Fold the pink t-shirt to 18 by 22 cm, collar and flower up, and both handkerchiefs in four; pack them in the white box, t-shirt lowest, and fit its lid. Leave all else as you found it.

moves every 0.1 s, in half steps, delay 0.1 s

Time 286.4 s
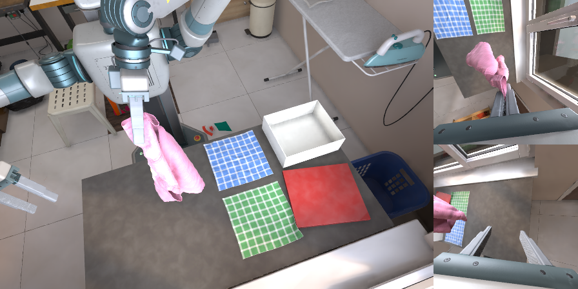C558 R360677313541591490411537474080e263637363 L448617329483591461532468411003e509565425

hold
L503498505
hold
hold
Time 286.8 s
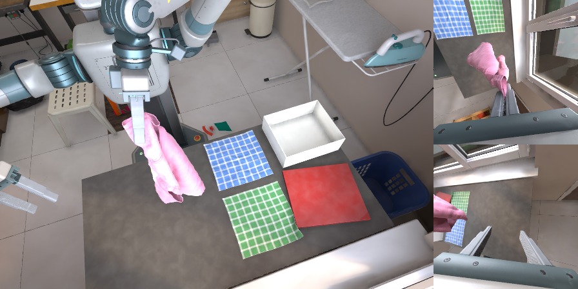C558 R360677313541591490411537474080e263637363 L449618329483591461532468411003e509565425

hold
hold
hold
hold
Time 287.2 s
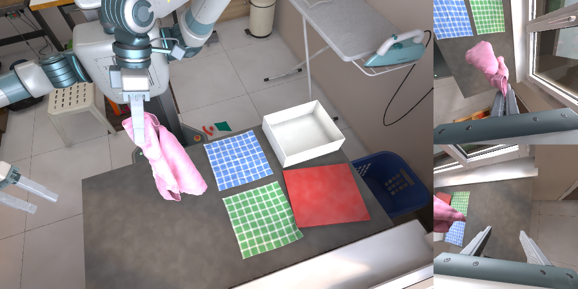C558 R360676313541591490411537474080e263637363 L449618329483591461531468411003e509565425

hold
hold
hold
hold
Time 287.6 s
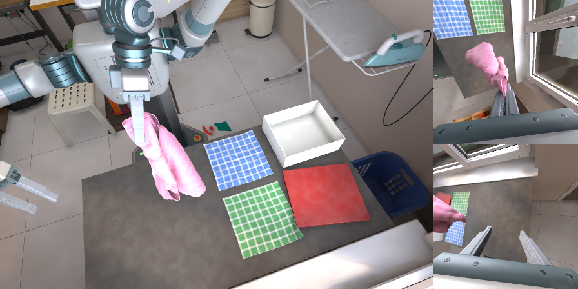C558 R360676313541591490411537474080e263637363 L449618329483591461532468411003e509565425

hold
hold
hold
hold
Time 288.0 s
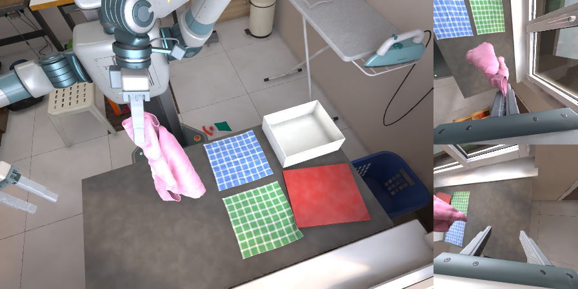C558 R360677313541591490411537474080e263637363 L449618329483591461531468411003e509565425

hold
hold
hold
hold
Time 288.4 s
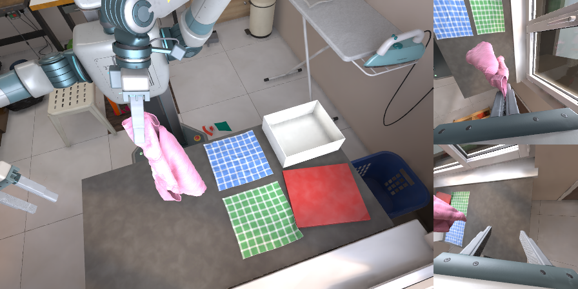C558 R360677313541591490411537474080e263637363 L449618329483591461531468411003e509565425

hold
hold
hold
hold
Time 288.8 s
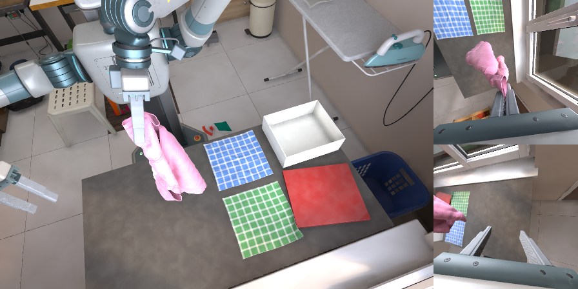C558 R360677313541591490411537474080e263637363 L449618329483591461531468411003e509565425

hold
hold
hold
hold
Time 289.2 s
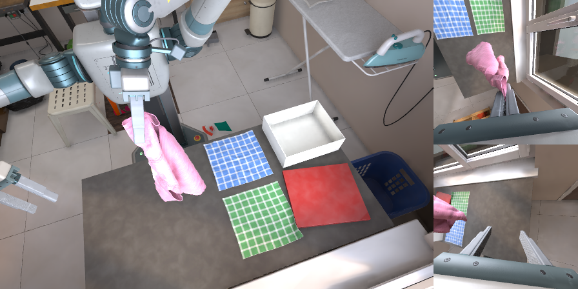C558 R360677313541591490411537474080e263637363 L449618329483591461531468411003e509565425

hold
hold
hold
hold
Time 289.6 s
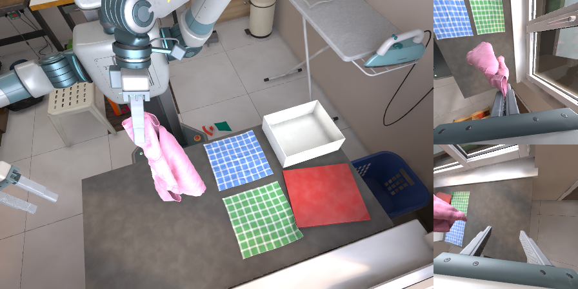C558 R360677313541591490411537474080e263637363 L449618329483591461531468411003e509565425

hold
hold
hold
hold
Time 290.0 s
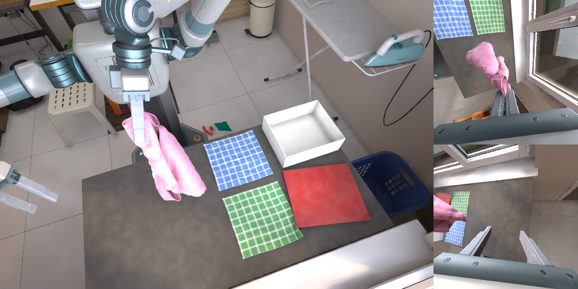C558 R360677313541591490411537474080e263637363 L449618329483591461531468411003e509565425

hold
hold
R509502508510508494500 L501496502497512495500
R520506514521518488500 L500496500496526489500
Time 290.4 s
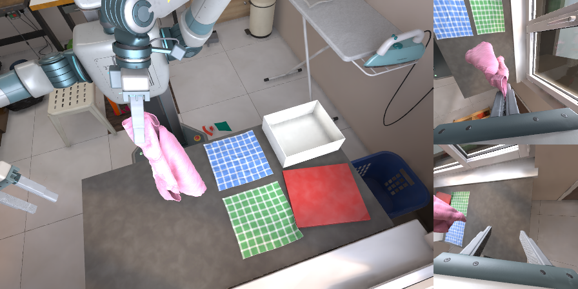C558 R360677313541591490411538475080e263637363 L449618329483591461531467411003e509565425

R526510517528524484500 L500496500494536485500
R528510516529526486500 L502496499493538483500
R528510516531526485500 L500494500493538483500e504510486
R529508518531524485497 L501496502493538483500
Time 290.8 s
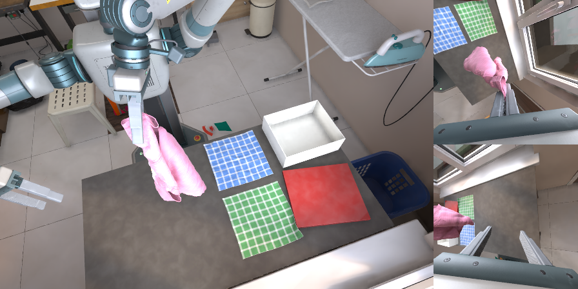C558 R364679315548588499412548495080e263639363 L448617328483591461509462408003e510567423

R526508517530524483500 L500496500493538483500
R526508517528526484500 L500494500493538483500
R527508515531526485500 L500494500493538483500
R528508516531526485500 L500496500494538485500
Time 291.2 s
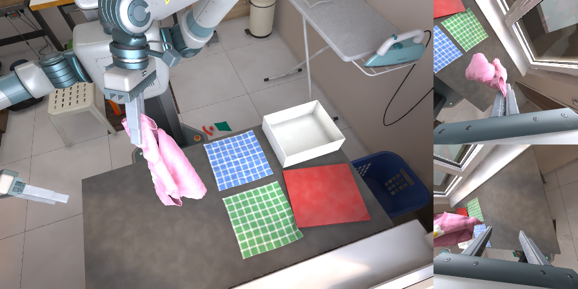C558 R369681318558581507419555521077e263642363 L448616328484591461480459411003e512569420

R528508514530524483500e497508502 L502496499494538485500e503510485
R529508515528524484500 L502496499493538483500
R527508515528526484500 L500496500493538483500
R527506515531526485497 L498496501493538483500
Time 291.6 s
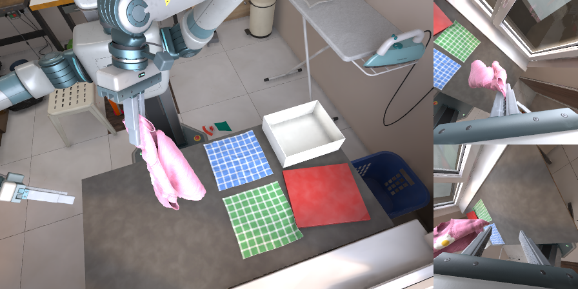C558 R374682320566574512428557540077e262643363 L448616327484591462458458419003e512570419

R526508513531526485500 L500494500491538484500
R528508514531524485500 L502494499491538484500
R528506514530524483500 L502496499493538483500
R528506514530526483500 L500496500493538483500
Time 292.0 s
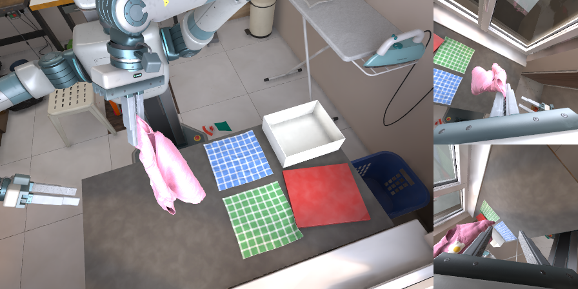C558 R378684322574565514442553561074e261645364 L448616327483591461436460434003e513572416

R527506512530526483500 L498494501493538483500e499508487
R526508513529526486500 L500494500493538483500
R526506513529524486500 L500496500493538483500
R526508513531524485500 L502496499494538485500
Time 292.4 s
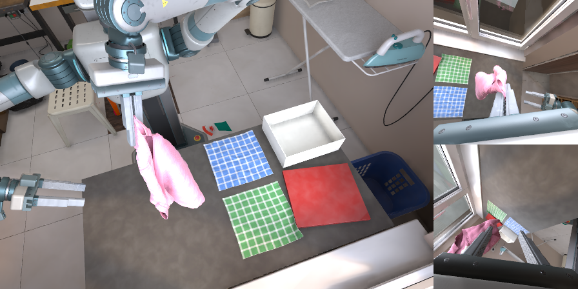C558 R383686324582555512458545579074e260648366 L447615326484591461419465453003e514574414

R527506510530526483500 L502496499494538485500
R527508510530526483500 L500496500493538483500
R527506510528526484500 L500496500491538484500e499508489
R526506509529526486497 L500494500491538484500
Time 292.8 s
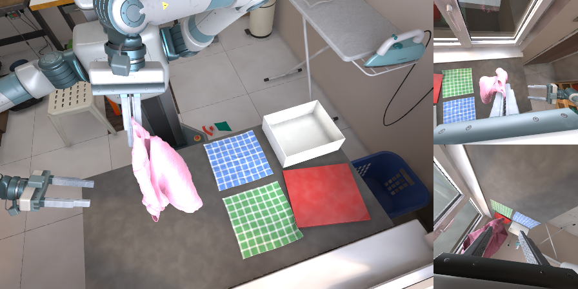C558 R388688325589545508475532591074e258651368 L447615325483591462407473475003e514576412

R526506509531526485500 L500494500491538484500
R526508509531524485500 L500494500494534485500
R524508510530524483500 L501498502496524489500
R524508510528526484500 L501498502
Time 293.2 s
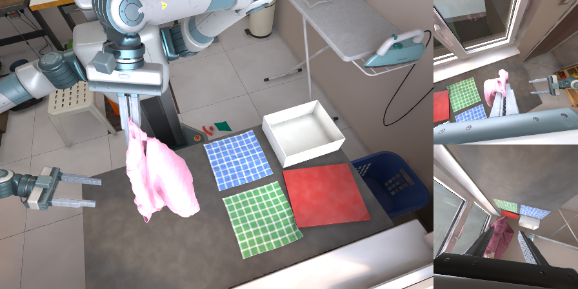C558 R393689327594534501495513599071e257654370 L447614325483591461402482499003e514578410

R524508510528526484500
R524506510529524486500
R516504507520516491500
hold
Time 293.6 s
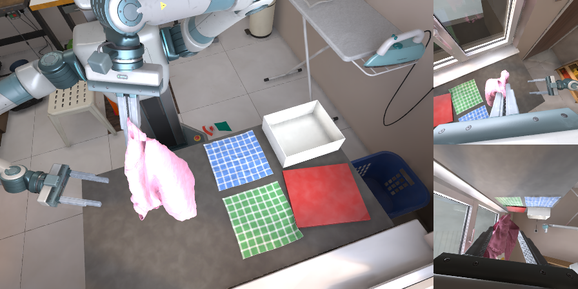C558 R396691328596527492510496599071e257656370 L447614325484591461402482501003e514578410

hold
hold
hold
hold
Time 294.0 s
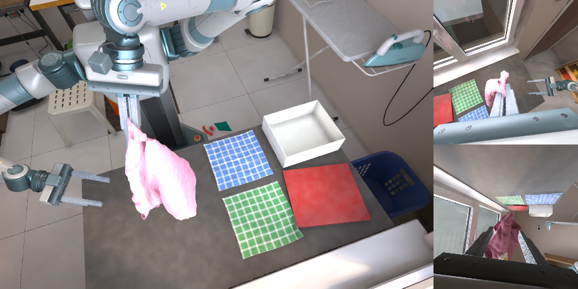C558 R396691328596527491510495599071e257657370 L447614325484591461402482500003e514578410

hold
hold
hold
hold
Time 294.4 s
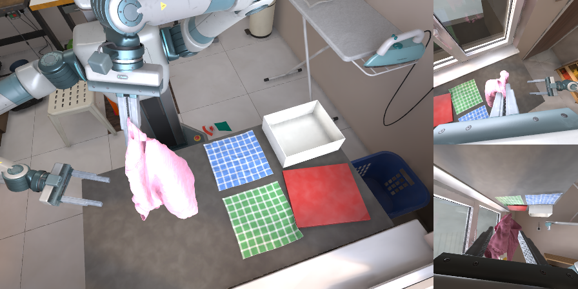C558 R396691328596527491510495599071e257657370 L447614325484591461402482500003e514578410

hold
hold
hold
hold
hold
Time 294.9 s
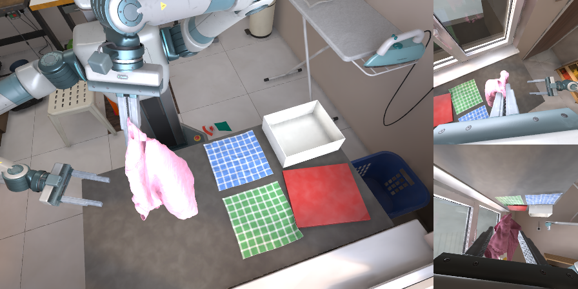C558 R396691328596527491510495599071e257657370 L447614325484591461402482500003e514578410

hold
hold
R503498501500500500497 L502498503500502500500
R511496496499490498500 L500498509500510500500
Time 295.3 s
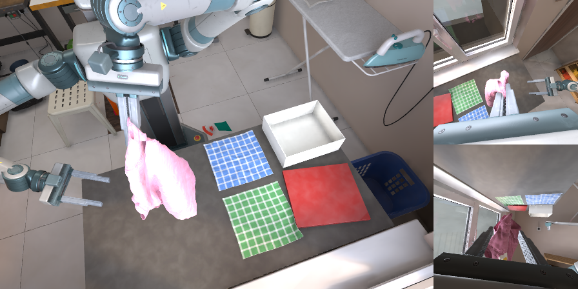C558 R396691328596527491510495599071e257657370 L447614325484591461402482500003e514578410

R521494493501482497500 L496498514500520500500
R528492489501474497500e534518455 L495498516500526500500
R527492487501472497500e540512450 L496498518500528500500
R527490487500472496500 L495498519500528500500e513516495
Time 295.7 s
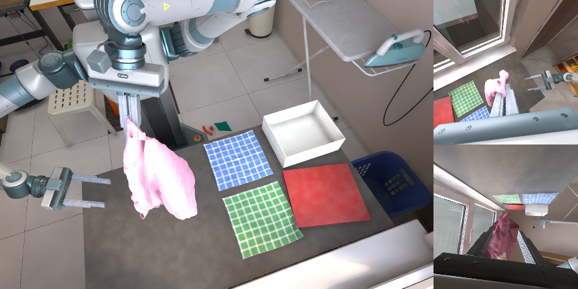C558 R399691326597525500501495600068e260659366 L446614326480591463402483510003e516579409

R525490488500472496497 L493498520500528500500e512516493
R525488488500472496500 L493496520500528500500e512512493
R525492488501474497500 L496498521500528500500
R524492486501474497500 L496498518501528502500
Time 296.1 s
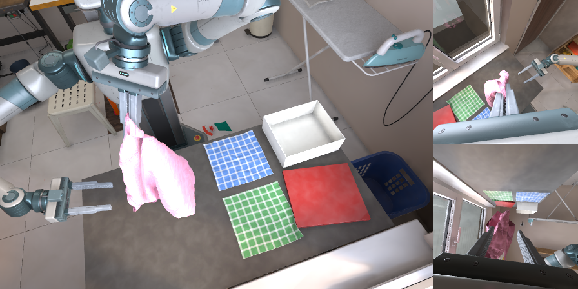C558 R404689323596523518483495598065e268661357 L445614329474591467405483527003e518582409

R524492486501472497500 L496498518501528502500
R524492486501472497500 L495498519500528500500
R524492486500472496496 L496498521500528500500
R524490489500474496500 L495498519500528500500
